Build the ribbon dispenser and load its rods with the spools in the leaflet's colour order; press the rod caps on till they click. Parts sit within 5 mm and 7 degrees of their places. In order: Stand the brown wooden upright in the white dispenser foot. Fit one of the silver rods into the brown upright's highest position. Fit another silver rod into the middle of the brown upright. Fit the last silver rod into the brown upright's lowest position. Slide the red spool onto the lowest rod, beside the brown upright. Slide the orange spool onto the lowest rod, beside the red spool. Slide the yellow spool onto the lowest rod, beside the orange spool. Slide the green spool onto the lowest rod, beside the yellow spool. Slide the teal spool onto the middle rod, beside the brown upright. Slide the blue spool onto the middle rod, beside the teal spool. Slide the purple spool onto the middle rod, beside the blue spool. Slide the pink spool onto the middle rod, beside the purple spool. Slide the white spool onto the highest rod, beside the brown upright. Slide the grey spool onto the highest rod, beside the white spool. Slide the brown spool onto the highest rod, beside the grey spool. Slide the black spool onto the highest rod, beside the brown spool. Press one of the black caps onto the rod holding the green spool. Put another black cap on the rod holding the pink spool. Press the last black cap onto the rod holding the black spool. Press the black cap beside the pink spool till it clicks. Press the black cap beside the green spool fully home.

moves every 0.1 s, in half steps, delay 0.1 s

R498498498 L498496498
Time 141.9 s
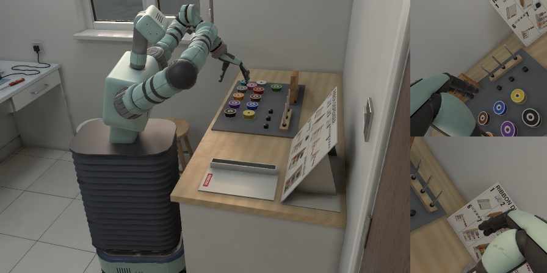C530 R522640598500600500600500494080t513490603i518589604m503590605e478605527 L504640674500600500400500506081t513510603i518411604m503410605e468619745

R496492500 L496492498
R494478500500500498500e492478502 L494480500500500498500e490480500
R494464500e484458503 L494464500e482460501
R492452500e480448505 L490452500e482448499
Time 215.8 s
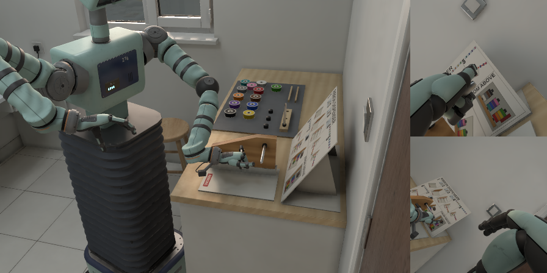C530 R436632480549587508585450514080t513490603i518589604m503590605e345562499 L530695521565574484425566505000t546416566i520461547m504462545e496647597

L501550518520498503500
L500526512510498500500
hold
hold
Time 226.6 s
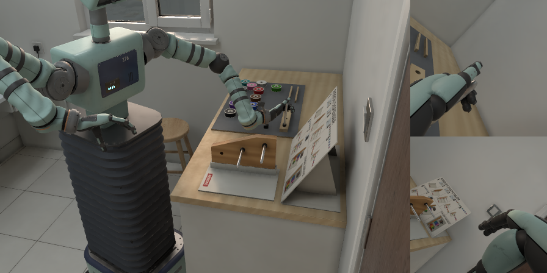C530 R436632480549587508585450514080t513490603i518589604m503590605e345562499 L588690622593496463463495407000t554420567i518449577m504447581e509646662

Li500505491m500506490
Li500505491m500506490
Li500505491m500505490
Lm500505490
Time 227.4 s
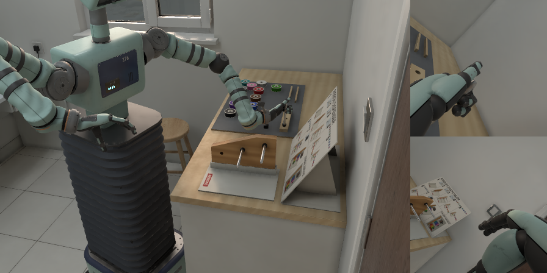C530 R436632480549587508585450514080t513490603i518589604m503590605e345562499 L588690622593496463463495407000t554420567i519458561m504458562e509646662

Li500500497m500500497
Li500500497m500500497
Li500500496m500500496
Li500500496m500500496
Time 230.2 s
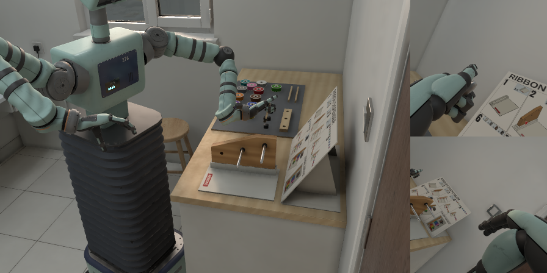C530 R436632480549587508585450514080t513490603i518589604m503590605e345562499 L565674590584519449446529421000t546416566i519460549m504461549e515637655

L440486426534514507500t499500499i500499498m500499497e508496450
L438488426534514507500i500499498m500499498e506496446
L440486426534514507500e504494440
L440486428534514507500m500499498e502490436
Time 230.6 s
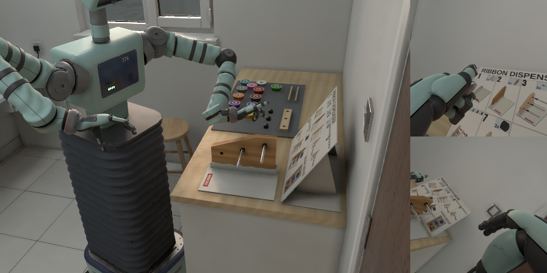C530 R436632480549587508585450514080t513490603i518589604m503590605e345562499 L550672571576539448435546439000t545416565i519461547m504462546e516636643

L438486428532514507500e498490432
L440486426532514507500e494488428
L441486424534514507500e491486424
L439486424534514507500i500499500m500499500e485484421
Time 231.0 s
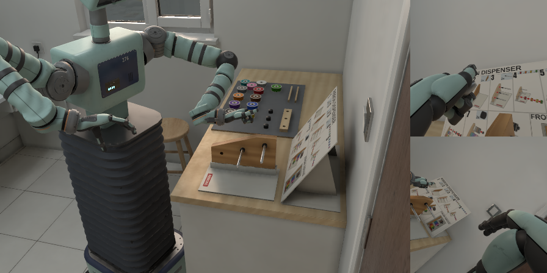C530 R436632480549587508585450514080t513490603i518589604m503590605e345562500 L536670554569555453427555459000t545416565i519461547m504462545e516634628

L437486424534514507500e479484419
L435486422532512509500m500499499e473486419
L435486420532514509500m500499499e467488421
L438500426534514507500
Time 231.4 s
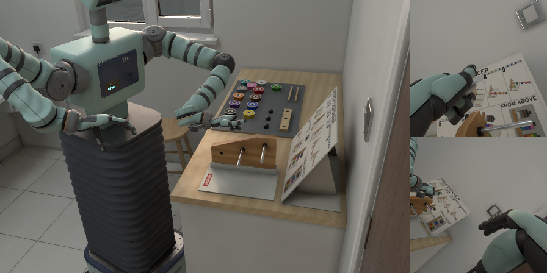C530 R436632480549587508585450514080t513490603i518589604m503590605e345562499 L524669539562568462422559479000t545416565i519461547m504462546e512630610

L442522436534510507500
L455550458530506505500i500498499m500497498
L476578489524504503500
L494596512518502501500
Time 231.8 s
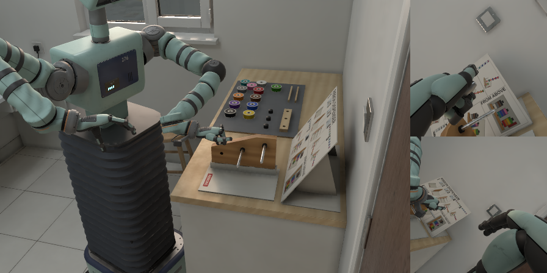C530 R436633480549587508585450514080t513490603i518589604m503590605e344562499 L510674522556580479418557502000t545416565i519461547m504462545e502632595

L501600522514498500500
L501600526514498500500e470562507
L501600526514498498500e468560507
L501590522512498498500e466558507
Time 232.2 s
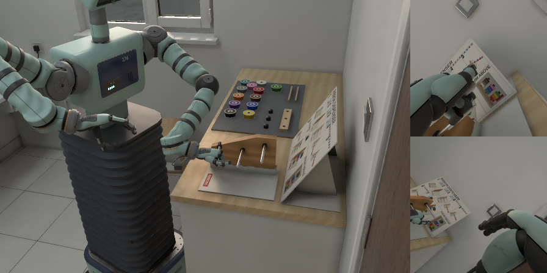C530 R436632480549587508585450514080t513490603i518589604m503590605e344562499 L510697526555583490418556509000t545416565i519461547m504462545e495646595

L501574520510498500500e468548507
L500548514506500500500e476530505
L500520508
hold
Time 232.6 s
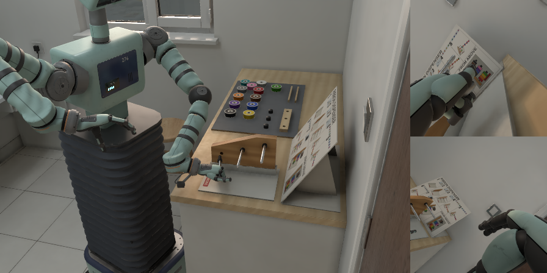C530 R436632480550586508585450514080t513490603i518589604m503590605e345562500 L510713529556583498418556512000t545416565i519461547m504462545e489656596

hold
hold
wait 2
L500496506
hold
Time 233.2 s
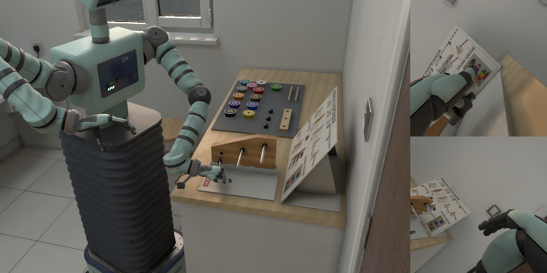C530 R436632480549587508585450514080t513490603i518589604m503590605e345562499 L510714530556583497418556513000t545416565i519461547m504462545e488656596

hold
hold
L505496518504500502500
L509494532506502504500
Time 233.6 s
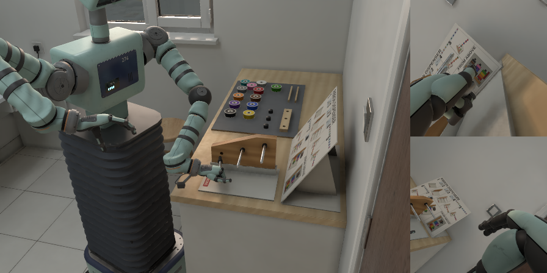C530 R436632480549587508585450514080t513490603i518589604m503590605e345562499 L510714530556583497418556513000t545416565i519461547m504462545e489656597

L509494530
L509496520
L510500508
L510502502
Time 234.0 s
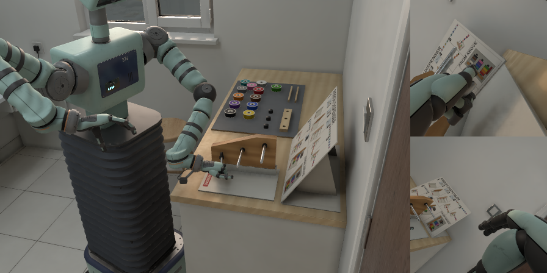C530 R436632480549587508585450514080t513490603i518589604m503590605e345562499 L512714535555584499417554515000t545416565i519461547m504462545e494655601

L504504502
L500504504498502500500m500498499
L496500504496504500500i500499499m500499499
L496494504496506502500
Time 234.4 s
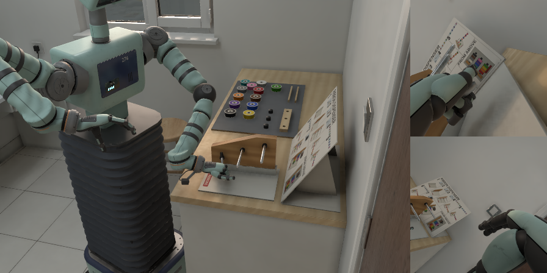C530 R436632480550586508585450514080t513490603i518589604m503590605e345562499 L513715536555584499417554515000t545416565i519461547m504462544e493656602

L494492502496506502500
L494492502494504502500
L496492502494504502500
L496492502494506502500
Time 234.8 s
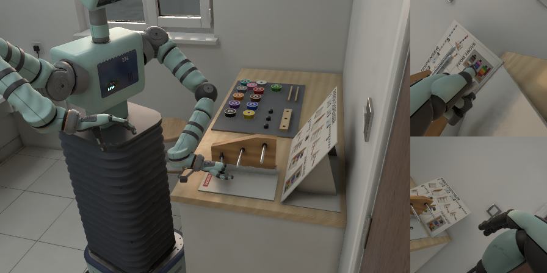C530 R436632480549587508585450514080t513490603i518589604m503590605e345562499 L512714535553584494417554517000t545416565i519461547m504463544e495656604

L494492502494506502500
L494492502494506500500
L496494504494504500500
L496492504494504502500
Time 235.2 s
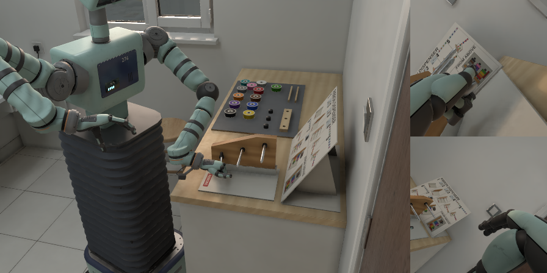C530 R436632480550586508585450514080t513490603i518589604m503590605e345562499 L511713535552584488418554518000t545416565i519461547m504463544e496656606

L494492502494506502500
L494492500496506502500
L496492502496506502500
L496492502494506502500
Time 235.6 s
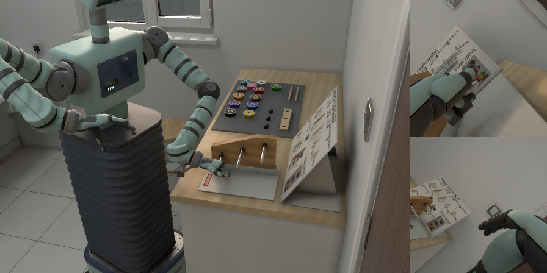C530 R436632480549586508585450514080t513490603i518589604m503590605e345562499 L510712535551584483418553519000t545416565i519461547m504463544e498656608

L494492502494504502500e506494504
L494492504494504502500
L494490506494506500500
L494492506494506500500
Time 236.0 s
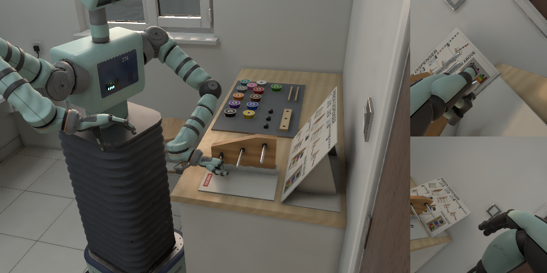C530 R436632480550586508585450514080t513490603i518589604m503590605e345562499 L509711534549584477418553520000t545416565i519461547m504463544e499655609

L494492504494506502500
L496490504496504502500
L496490506496504502500
L496492510496504502500
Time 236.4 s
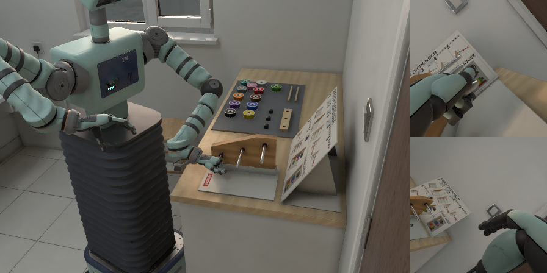C530 R436632480549587508585450514080t513490603i518589604m503590605e345562499 L507710535547584472418553522000t545416565i519461547m504463544e500655611

L497494516496504500500
L501494522
L501496516
L502498508
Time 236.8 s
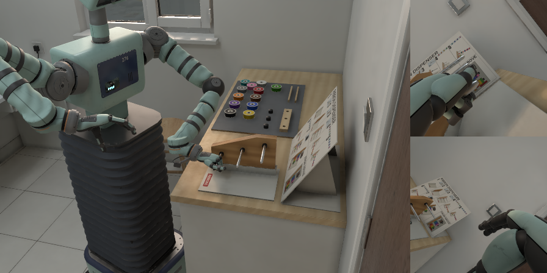C530 R436632480550586508585450514080t513490603i518589604m503590605e345562499 L507709537546583469419554522000t545416565i519461547m504463544e502654615

hold
hold
Lt498499500i501500499m500499499
Lt499499500i500501508m500502510
Lt504501501i500494528m500495531
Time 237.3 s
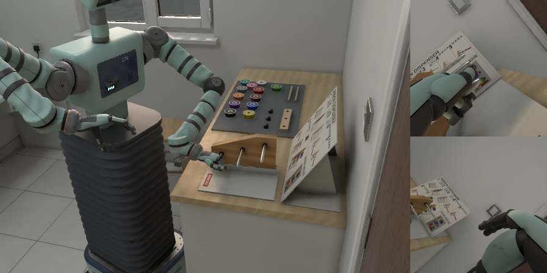C530 R436632480550586508585450514080t513490603i518589604m503590605e345562499 L507709538546583469419554522000t545416565i519461547m504463544e503654615

Lt509504502i500476539m500471547
Li502469532
Lt506503501i502475515
Li499487504m500486505
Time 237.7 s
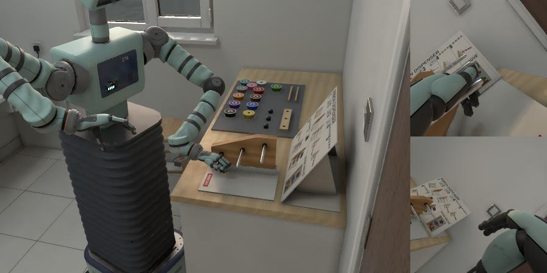C530 R436632480549587508585450514080t513490603i518589604m503590605e345562499 L507709538546583469419554522000t551418566i520445585m504445589e503654615

L498496502m500492502
Li500499500m500495501
hold
L498494504
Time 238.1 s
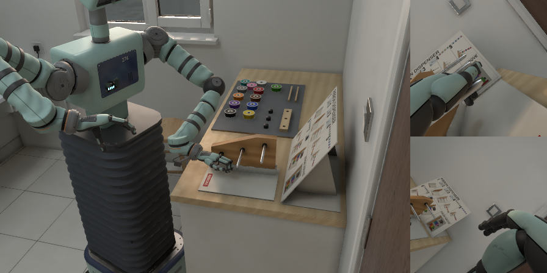C530 R436632480549586508585450514080t513490603i518589604m503590605e345562499 L507709538546583469419554522000t554420567i519432588m504430594e503654615

L492474510
L483450515
L479438517e522460493
L483436517
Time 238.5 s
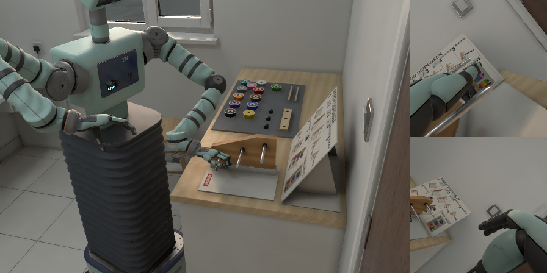C530 R436632480549587508585450514080t513490603i518589604m503590605e345562499 L505703540546583469419554522000t554420567i520433588m504430594e505651616

L510434512496502498500
L538430505490504496500
L558430502486504496500
L570430500484506493500
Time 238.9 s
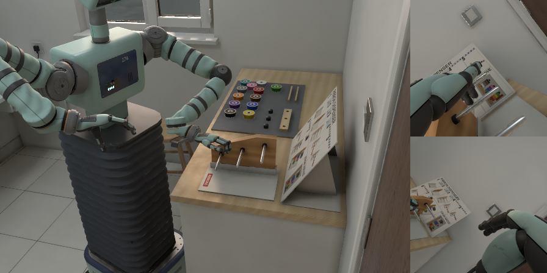C530 R436632480550586508585450514080t513490603i518589604m503590605e345562499 L507689542547581465420556522000t554420567i520433588m504430594e511642618

L572428498484508493500e524462547
L572428496482506493500e523460545
L572428496482506493500
L572428498484506491500
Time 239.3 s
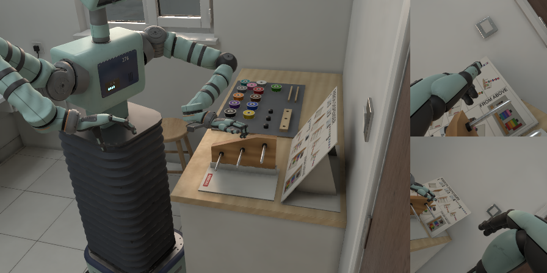C530 R436632480549587508585450514080t513490603i518589604m503590605e345562499 L523674540548574454423561518000t554420567i520433588m504430594e516634629

L572428498482508491500
L572430498482508493500
L562440498486506496500
L546452500488504496500
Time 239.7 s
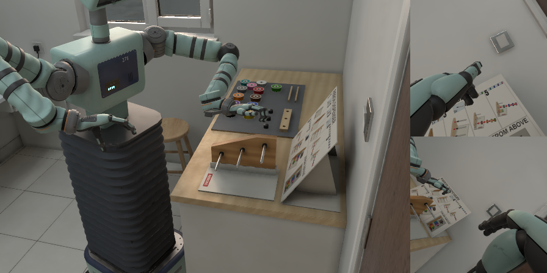C530 R436632480550586508585450514080t513490603i518589604m503590605e345562499 L540658539549566443427567515000t554420567i520433588m504430594e519628638

L524472501
hold
hold
hold
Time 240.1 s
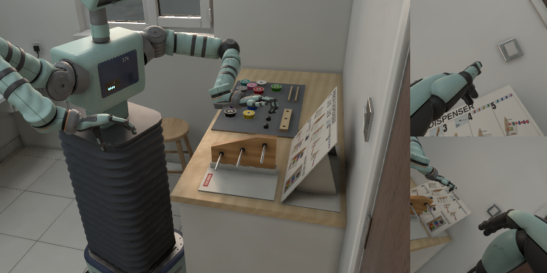C530 R436632480549587508585450514080t513490603i518589604m503590605e345562499 L546652539549562439429569513000t554420567i520433588m504430594e519625640

hold
hold
L498498502
hold
L498498502
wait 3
Lt506508505i499498505m500499501
Lt510530520i499491514m500495505
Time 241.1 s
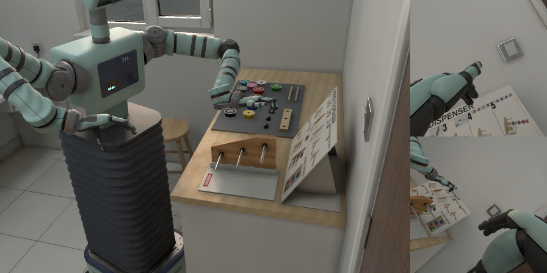C530 R436632480549587508585450514080t513490603i518589604m503590605e345562500 L546652538549562439429569513000t554420567i520433588m504430594e519626640

Lt497556533i498483515m499490508
Lt466574532i499482509m499485509
Lt454564519i499489503m499486507
Lt463537506
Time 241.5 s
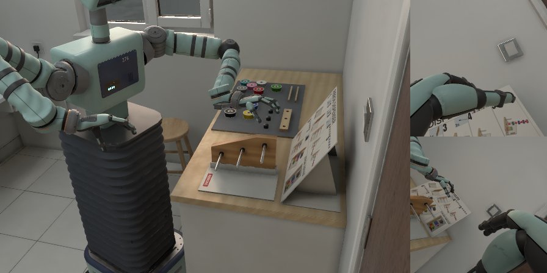C530 R436632480549587508585450514080t513490603i518589604m503590605e345562500 L546652538549562439429569513054t545481603i518413604m503416603e519626640

Lt481520498
Lt490509498
hold
B500501507
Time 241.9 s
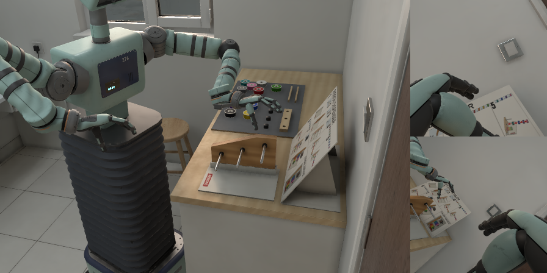C530 R436632480549587508585450514080t513490603i518589604m503590605e345562500 L546652538549562439429569513081t515509604i518411604m503410606e519626640

B501503519
B502506533
B503509545
B503510555
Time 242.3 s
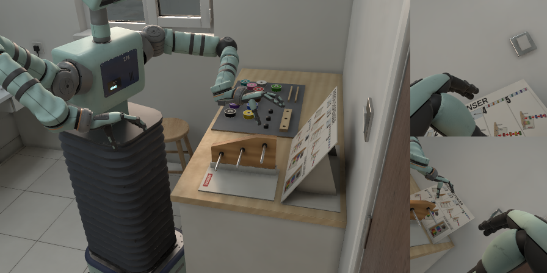C530 R446633484549586512584450520080t513490603i518589604m503590605e351562497 L551652550554562442428569507081t513511603i518411604m503410606e518626648

B503511563
B504513569
B504514573
B504513573
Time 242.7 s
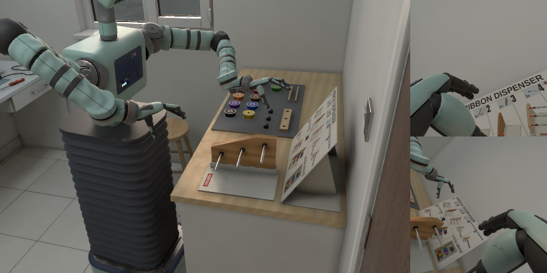C530 R472632499545586521579450536080t513490603i518589604m503590605e375562494 L562652585564562454428569493081t513511603i518411604m503410606e511626673

B504513571
B503512565
B503511558
B503509549
